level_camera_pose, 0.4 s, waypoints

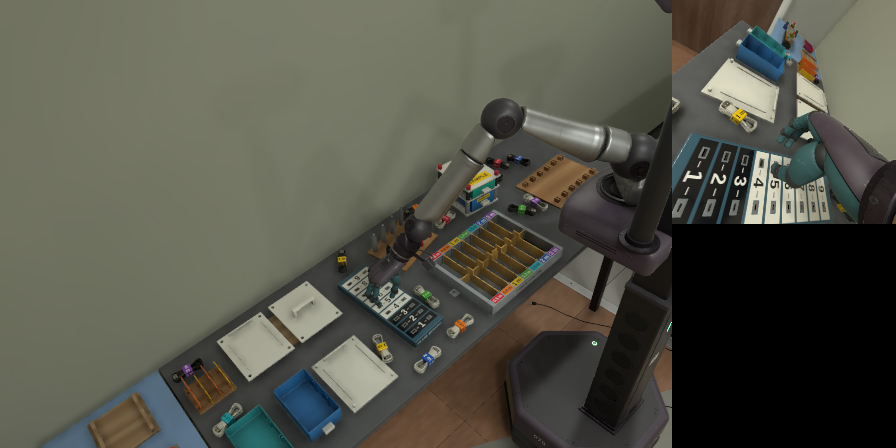R -5 1202 1010, -5 100 -2, -90 -5 -42, 31, tips 15 24 125, 24 70 125, 6 70 125, -10 40 66, -22 39 59. Base. Camera 1298, -8 66 74, 99 12 0
R499800503495600498410495458031t500500500i500500500m500500500r500500500l500500500 B500500500

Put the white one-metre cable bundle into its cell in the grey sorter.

R493804482500600500402500480038t500496500i500503500m500503500
